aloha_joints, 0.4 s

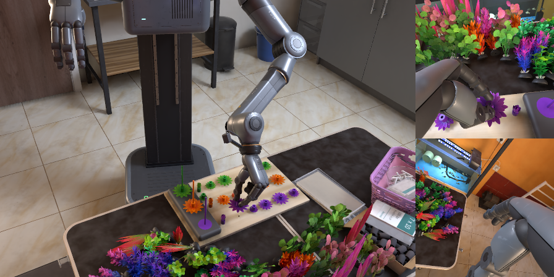R joints 68 98 -44 116 -91 74 -139, 500 -234 515, 0 0 -100, 100 0 0, 96, tips 17 -13 122, 29 106 123, 6 107 125, -18 107 121. L joints 26 44 -60 90 10 -48 114, 603 166 80, 15 -44 -89, -81 -56 14, 1, tips 16 -34 124, 24 -58 125, 6 -44 67, -13 -41 60. Torso joints 593. Camera 1417 -82 929, -79 14 -60, 15 99 3
[0.450, 0.776, -1.045, 1.570, 0.178, -0.832, 1.988, 0.01, 0.016, -0.034, 0.124, 0.024, -0.058, 0.125, 0.006, -0.044, 0.067, -0.013, -0.041, 0.060, 1.191, 1.711, -0.769, 2.033, -1.597, 1.295, -2.425, 1.00, 0.017, -0.013, 0.122, 0.029, 0.106, 0.123, 0.006, 0.107, 0.125, -0.018, 0.107, 0.121, 0.593]

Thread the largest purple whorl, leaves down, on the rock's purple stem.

[0.554, 0.780, -1.020, 1.716, 0.283, -1.032, 1.957, 0.00, 0.018, -0.039, 0.123, 0.024, -0.053, 0.124, 0.006, -0.044, 0.068, -0.013, -0.041, 0.061, 1.192, 1.710, -0.769, 2.032, -1.597, 1.297, -2.425, 1.00, 0.017, -0.013, 0.122, 0.029, 0.106, 0.124, 0.006, 0.107, 0.125, -0.018, 0.107, 0.121, 0.593]
